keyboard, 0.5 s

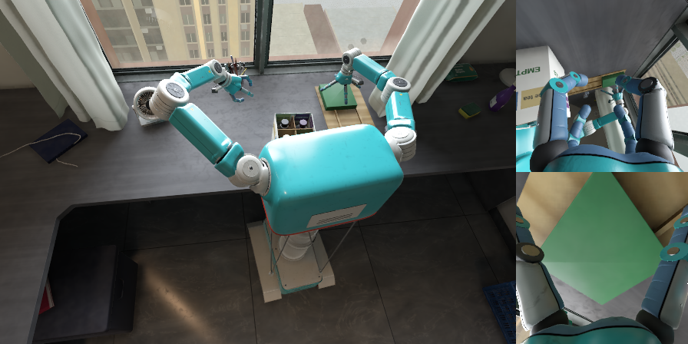R 479 1107 1145, 1 100 0, -99 1 -13, 126, tips 0 -103 101, 103 0 102, 0 103 102, -101 0 103. L -16 923 934, 61 74 28, -64 25 72, 56, tips 0 35 123, 35 0 124, 0 -35 123, -35 0 123. Base. Camera 1930, 3 87 50, 100 -4 0

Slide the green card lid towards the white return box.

R> a1 f11 w1 thumb 0 4 5 index -7 0 7 middle 0 -7 8 ring 5 0 7
